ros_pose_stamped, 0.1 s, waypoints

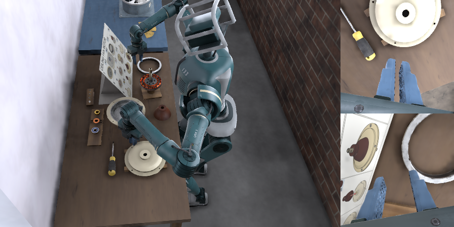R 400 -351 106, 1 1 -100, -75 -67 -1, 35. L 332 332 234, 0 -1 -100, -85 53 0, 8. Base. Camera 158 1118 1371, 1 -64 -76, -100 -6 3
right_pose: {position: {x: 0.4000, y: -0.3510, z: 0.1063}, orientation: {x: -0.913, y: 0.408, z: -0.003, w: 0.006}}
right_gripper: {position: 0.0348}
left_pose: {position: {x: 0.3316, y: 0.3318, z: 0.2343}, orientation: {x: 0.486, y: -0.874, z: 0.003, w: 0.003}}
left_gripper: {position: 0.0080}
base: {forward: 0.0000, left: 0.0000, turn_left: 0.000}

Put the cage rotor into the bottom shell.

right_pose: {position: {x: 0.4004, y: -0.3665, z: 0.0734}, orientation: {x: -0.902, y: 0.432, z: -0.004, w: 0.001}}
left_pose: {position: {x: 0.3316, y: 0.3329, z: 0.2347}, orientation: {x: 0.486, y: -0.874, z: 0.001, w: 0.000}}
left_gripper: {position: 0.0090}
base: {forward: 0.0001, left: -0.0002, turn_left: 0.000}
